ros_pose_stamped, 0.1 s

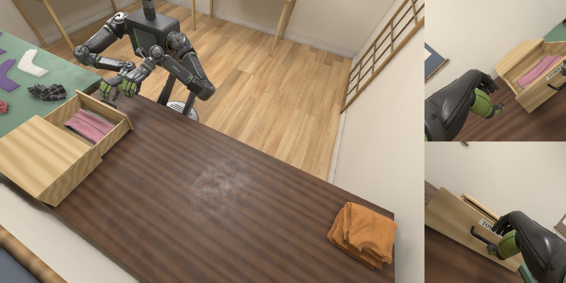R 461 -3 100, 70 0 -71, 71 0 70, 34, tips 15 22 125, 21 71 125, 4 71 125, -13 72 122, -27 73 109. L 458 205 234, 41 -7 -91, -89 17 -42, 34, tips 15 -22 124, 21 -71 125, 4 -72 125, -12 -71 121, -27 -74 109. Base. Camera 903 868 886, -51 -24 -83, -49 87 5
right_pose: {position: {x: 0.4614, y: -0.0028, z: 0.0998}, orientation: {x: 0.652, y: 0.656, z: 0.269, w: 0.269}}
right_gripper: {position: 0.0342}
right_thumb: {thumb_x: 0.0149, thumb_y: 0.0220, thumb_z: 0.1245}
right_index: {index_x: 0.0213, index_y: 0.0711, index_z: 0.1254}
right_middle: {middle_x: 0.0038, middle_y: 0.0713, middle_z: 0.1254}
right_ring: {ring_x: -0.0126, ring_y: 0.0718, ring_z: 0.1216}
right_little: {little_x: -0.0273, little_y: 0.0734, little_z: 0.1090}
left_pose: {position: {x: 0.4580, y: 0.2050, z: 0.2344}, orientation: {x: -0.623, y: 0.752, z: -0.163, w: 0.140}}
left_gripper: {position: 0.0342}
left_thumb: {thumb_x: 0.0151, thumb_y: -0.0222, thumb_z: 0.1243}
left_index: {index_x: 0.0208, index_y: -0.0713, index_z: 0.1252}
left_middle: {middle_x: 0.0039, middle_y: -0.0716, middle_z: 0.1255}
left_ring: {ring_x: -0.0122, ring_y: -0.0714, ring_z: 0.1213}
left_little: {little_x: -0.0274, little_y: -0.0740, little_z: 0.1089}
base: {forward: 0.0000, left: 0.0000, turn_left: 0.000}

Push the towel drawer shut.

right_pose: {position: {x: 0.4698, y: 0.0000, z: 0.0877}, orientation: {x: 0.652, y: 0.656, z: 0.269, w: 0.269}}
right_thumb: {thumb_x: 0.0150, thumb_y: 0.0219, thumb_z: 0.1245}
right_middle: {middle_x: 0.0039, middle_y: 0.0713, middle_z: 0.1254}
right_little: {little_x: -0.0274, little_y: 0.0736, little_z: 0.1090}
left_pose: {position: {x: 0.4581, y: 0.2050, z: 0.2343}, orientation: {x: -0.623, y: 0.752, z: -0.163, w: 0.140}}
left_thumb: {thumb_x: 0.0153, thumb_y: -0.0221, thumb_z: 0.1243}
left_middle: {middle_x: 0.0039, middle_y: -0.0717, middle_z: 0.1255}
left_ring: {ring_x: -0.0122, ring_y: -0.0715, ring_z: 0.1213}
left_little: {little_x: -0.0274, little_y: -0.0742, little_z: 0.1089}
